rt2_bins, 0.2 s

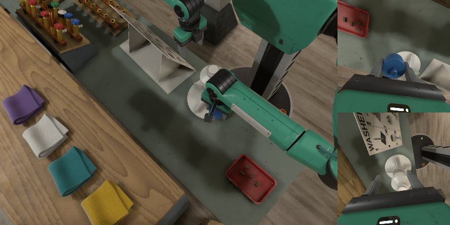R 363 -152 326, -1 1 -100, -100 8 1, 74. L 450 63 219, 0 0 -100, 17 -98 0, 57. Camera 757 266 1076, -19 -35 -92, -72 68 -11

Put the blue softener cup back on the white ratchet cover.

0 132 85 128 128 128 128 83 111 109 160 128 128 128 144
